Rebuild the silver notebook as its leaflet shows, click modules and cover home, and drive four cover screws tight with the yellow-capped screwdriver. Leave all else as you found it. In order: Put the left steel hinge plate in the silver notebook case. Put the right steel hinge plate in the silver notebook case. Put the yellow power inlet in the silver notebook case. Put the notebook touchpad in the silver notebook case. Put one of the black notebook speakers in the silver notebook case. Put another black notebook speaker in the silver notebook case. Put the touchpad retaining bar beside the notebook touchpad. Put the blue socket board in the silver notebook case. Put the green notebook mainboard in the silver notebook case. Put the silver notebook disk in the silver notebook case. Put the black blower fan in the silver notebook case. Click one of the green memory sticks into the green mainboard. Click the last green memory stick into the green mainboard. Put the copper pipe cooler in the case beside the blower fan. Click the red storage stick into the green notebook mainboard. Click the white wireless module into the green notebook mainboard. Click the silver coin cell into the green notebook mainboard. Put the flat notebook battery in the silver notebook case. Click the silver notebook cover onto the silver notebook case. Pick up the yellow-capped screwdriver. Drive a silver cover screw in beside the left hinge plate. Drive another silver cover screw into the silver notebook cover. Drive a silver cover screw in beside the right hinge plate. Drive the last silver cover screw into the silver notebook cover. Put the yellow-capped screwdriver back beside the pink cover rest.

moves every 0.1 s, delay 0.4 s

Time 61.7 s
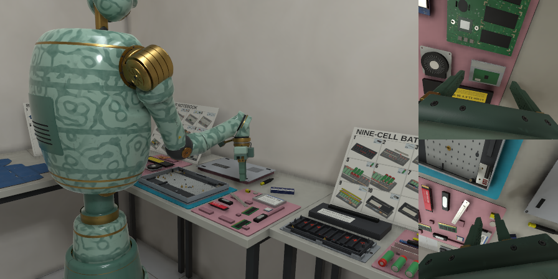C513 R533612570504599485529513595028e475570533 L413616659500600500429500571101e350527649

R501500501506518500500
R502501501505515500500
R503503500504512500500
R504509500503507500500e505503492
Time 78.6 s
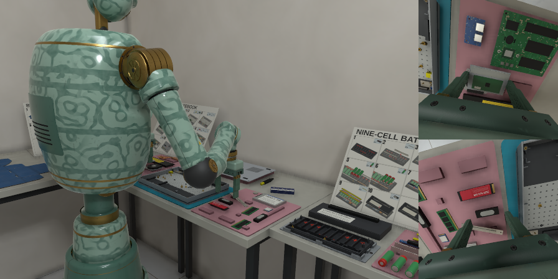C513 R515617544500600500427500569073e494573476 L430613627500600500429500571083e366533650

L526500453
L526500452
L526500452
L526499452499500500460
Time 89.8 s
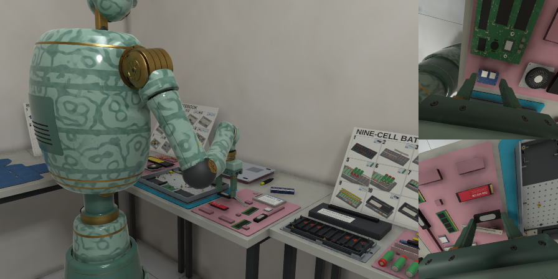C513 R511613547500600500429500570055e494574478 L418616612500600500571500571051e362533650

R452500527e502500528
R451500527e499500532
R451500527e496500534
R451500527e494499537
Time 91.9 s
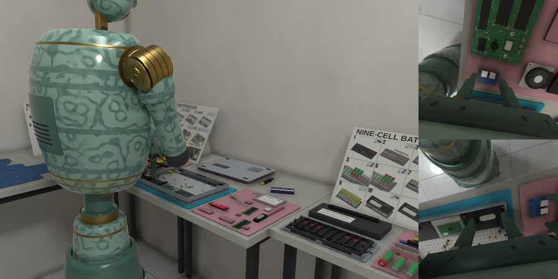C513 R438615588500600499430500571055e473574526 L418616612500600500571500571051e362533650

R499503499502500500500
R498507499503499500500
R499509500
R500509500
R500508500
R500506499
R500504500
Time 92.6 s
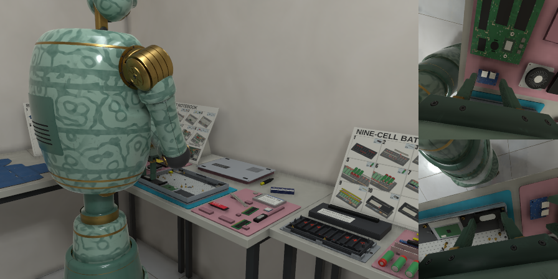C513 R438617588500600502429499571055e473575525 L418616612500600500571500571051e362533650

R500503500
hold
hold
hold
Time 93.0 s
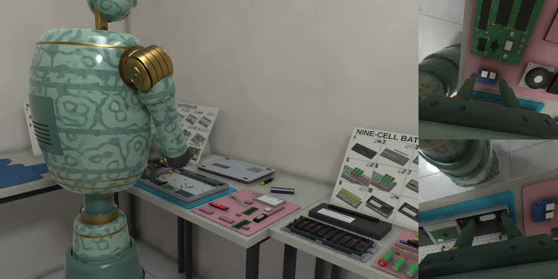C513 R438620588500600502429499571055e474575525 L418616612500600500571500571051e362533650

R500501500501500500510
R500501500501500500504
hold
hold
hold
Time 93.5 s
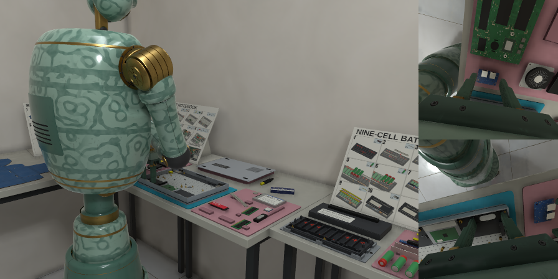C513 R438620588500600502429499571063e474575525 L418616612500600500571500571051e362533650

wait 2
R499490500
R501480498500501500500
R509479493500504500500
R519484486499508500500
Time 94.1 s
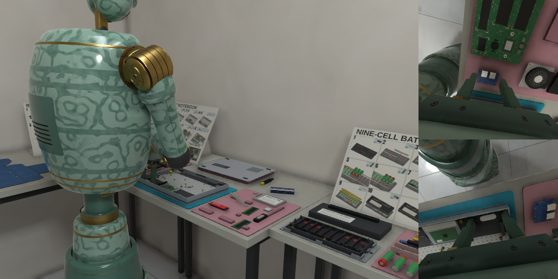C513 R438620588500600502429498571059e474575524 L418616612500600500571500571051e362533650

R530491477499512500500
R538497471500516500503
R543500468500518500500
R544500466499518500500
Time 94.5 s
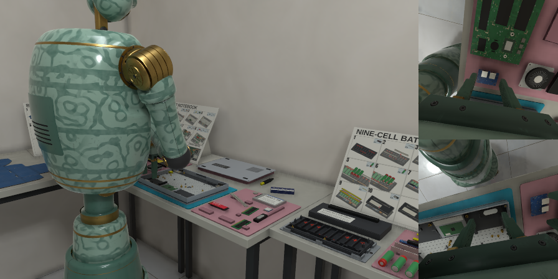C513 R443612584500600502435498576059e475576522 L418616612500600500571500571051e362533650

R545500466499518499500e522500460
R545501466499519499500e520497459
R545501466499519500500e521494458
R545500466499519500503e521491459
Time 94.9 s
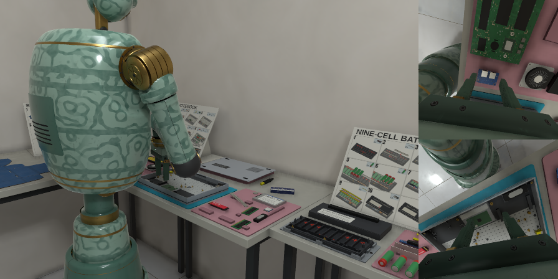C513 R458612572500600502453498588062e485578507 L418616612500600500571500571051e362533650

R544500466499518500500e519489459
R545500466499518500500e517486459
R545500466500518500500
R544500466500518499503
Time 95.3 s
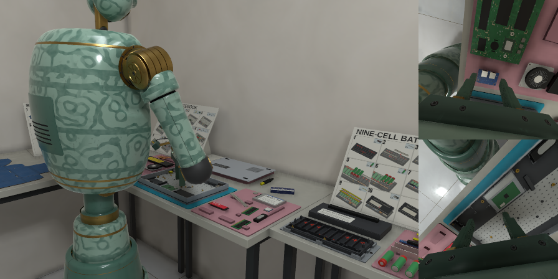C513 R477612558500600502479498598065e493576489 L418616612500600500571500571051e362533650

R544500466499518499500
R544500467499518500500e509480466
R544499467500518500500e506480468
R544499466500518500500e505479470
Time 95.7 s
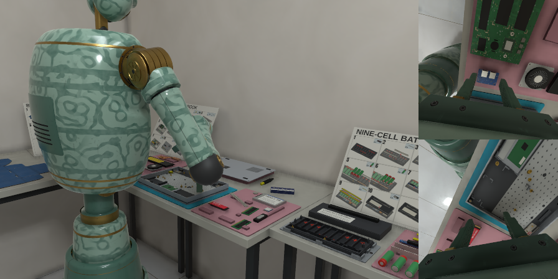C513 R498612542501600501509499600068e500569472 L418616612500600500571500571051e362533650

R544500467500518500500
R544500467499519500503
R543500467499518499500
R542499467500518499500e502484483
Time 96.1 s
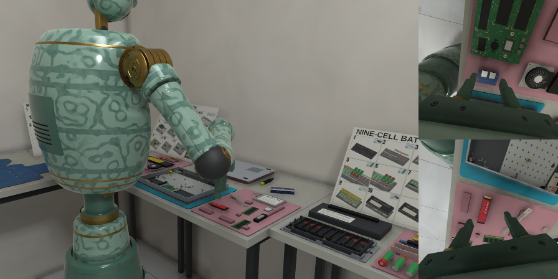C513 R514612530500600501532499595068e503560458 L418616612500600500571500571051e362533650

R538500470500517500500e500489488
R532501475500515500500e500493493
R520507485
R510513492499503499500
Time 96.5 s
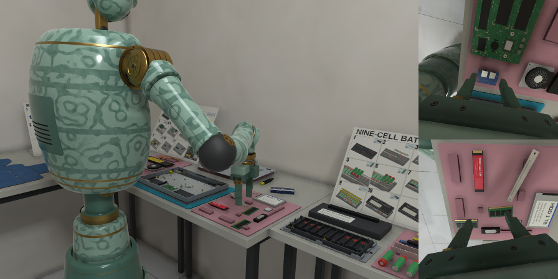C513 R533612516500600500556500583071e505551449 L418616612500600500571500571051e362533650

R504510497
hold
hold
hold
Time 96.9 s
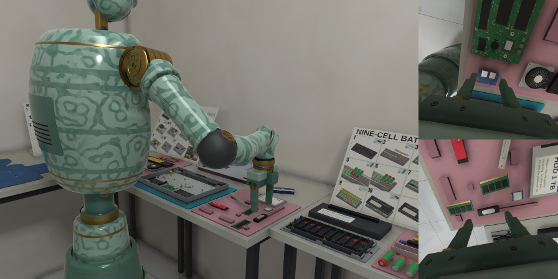C513 R542616508500600500568500574071e504551447 L418616612500600500571500571051e362533650

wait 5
R499507501500499500491
R498514502
R498515502
R499511501
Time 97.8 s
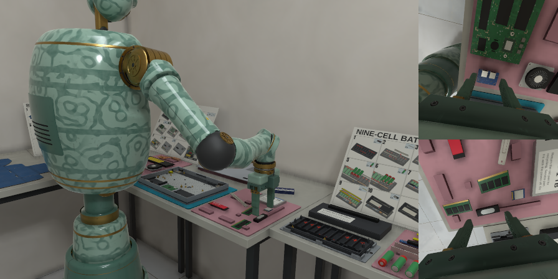C513 R542616508501600500567500574071e504551448 L418616612500600500571500571051e362533650

R500506500
hold
hold
R500499500500500500460
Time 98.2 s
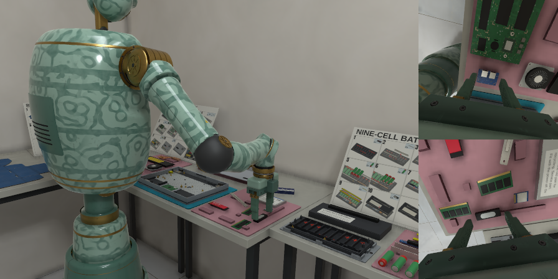C513 R542621509500600500567500574071e502554450 L418616612500600500571500571051e362533650

R500500500500500500460
R500500500500500500490
R499500500500500500490
R499499500500500500490
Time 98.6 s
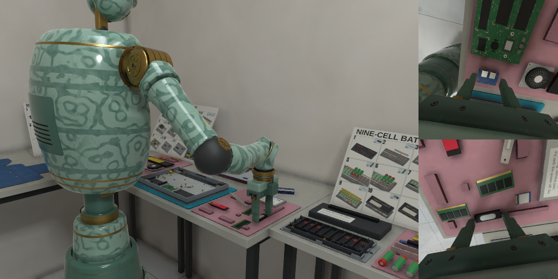C513 R542622509501600500567500574055e502554450 L418616612500600500571500571051e362533650

hold
R500500500
hold
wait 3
R500489500
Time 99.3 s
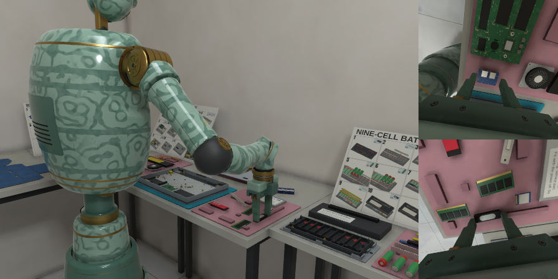C513 R542622509501600500567500574055e502555450 L418616612500600500571500571051e362533650

R499478501500499500500
R492475504500494501500
R483478510500489501500
R471487517500481500500e500501501
R460495524500474500500e496510506
R453500528500469501500e496514511
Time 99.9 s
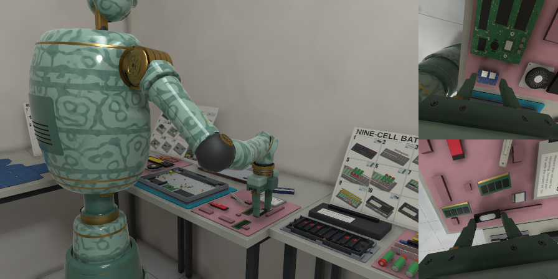C513 R541615510500600500564500577055e504551448 L418616612500600500571500571051e362533650

R452500529500468501500e497515515
R451500529500468501500e496518518
R451500529500468501500e495520522
R451500529500468501500e494522525
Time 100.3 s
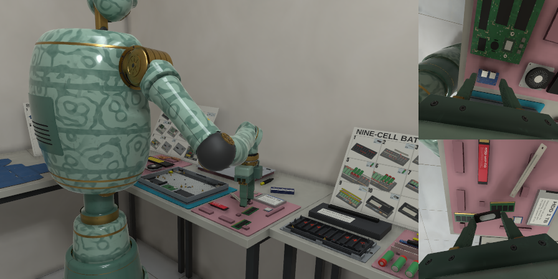C513 R526612519501600500534500594055e504553450 L418616612500600500571500571051e362533650

R451500529500468501500e493522529
R451500529500468501500e491522532
R452500529500468501500e490521534
R455500527500470501500e489519534
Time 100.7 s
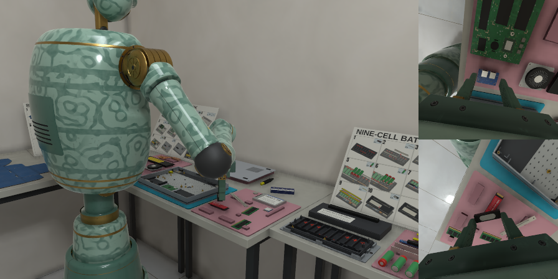C513 R505612531500600500487500599055e502561459 L418616612500600500571500571051e362533650

R461501523500473501500
R472506515500482501500
R485511508501492500500
R494508503501498500500
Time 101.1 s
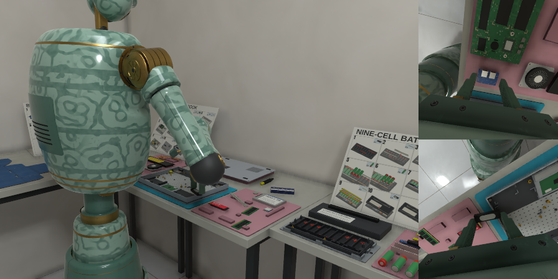C513 R483612545499600500439499579055e498570473 L418616612500600500571500571051e362533650

hold
hold
R500500499500500500500
hold
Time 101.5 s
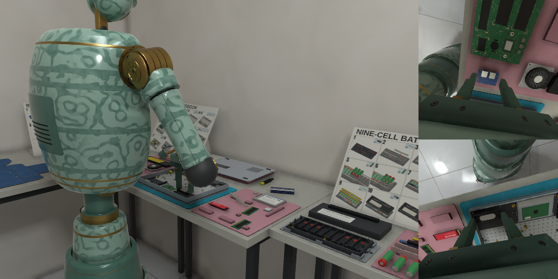C513 R477615548499600500430499571055e494574479 L418616612500600500571500571051e362533650

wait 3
R499504500501500499500
R499508500502500498500
R499509500
R499508500
R499507500
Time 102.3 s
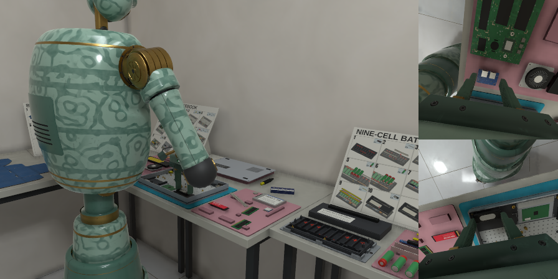C513 R477616548499600501430499571055e494574478 L418616612500600500571500571051e362533650

R500505500
hold
hold
hold
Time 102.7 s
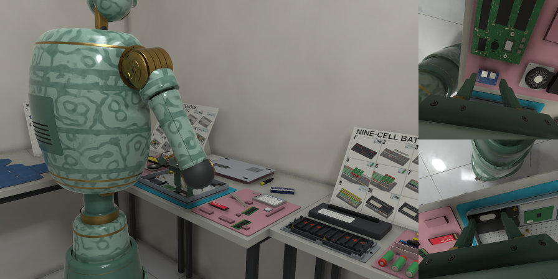C513 R477619548501600502430499571055e492574477 L418616612500600500571500571051e362533650

R500501499500500500510
R500501499500500500504
hold
hold
hold
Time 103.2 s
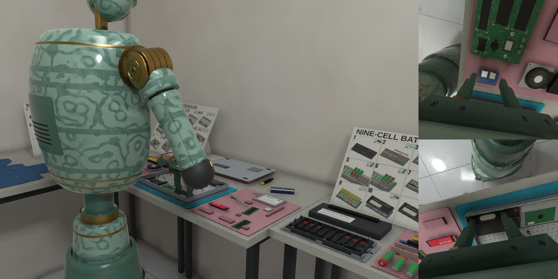C513 R477620548500600502430499571055e492574477 L418616612500600500571500571051e362533650

hold
hold
hold
hold
